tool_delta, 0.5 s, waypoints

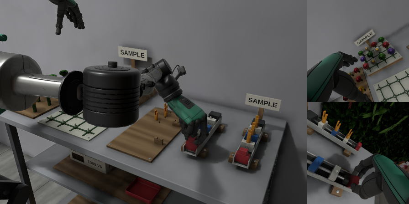R 114 444 684, 5 100 1, 81 -4 -58, 18, tips 15 28 124, 25 61 126, 6 61 125, -10 43 56, -22 42 51. L -295 178 984, 0 100 0, -46 0 -89, 96, tips 15 12 123, 21 -106 124, 4 -106 125, -13 -107 122, -28 -104 102. Base. Camera 514, 0 43 90, 100 1 0

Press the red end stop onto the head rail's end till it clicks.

R499500520501498499485t502519494i498488496m500492497r500499500l501500500 L502498500500500500500 B500500500
